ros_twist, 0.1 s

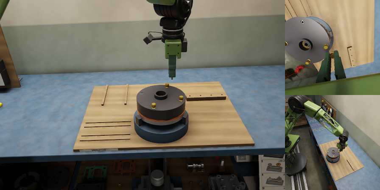R 898 -110 158, 0 0 -100, 88 48 0, 11. Base. Camera 218 -441 538, 71 48 -51, 54 -84 -4

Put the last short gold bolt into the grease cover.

twist: {linear: {x: -0.154, y: 0.091, z: 0.036}, angular: {x: 0.02, y: 0.06, z: 1.24}}
gripper: {position: 0.000}
cmd_vel: {linear: {x: 0.000, y: 0.000}, angular: {z: 0.00}}
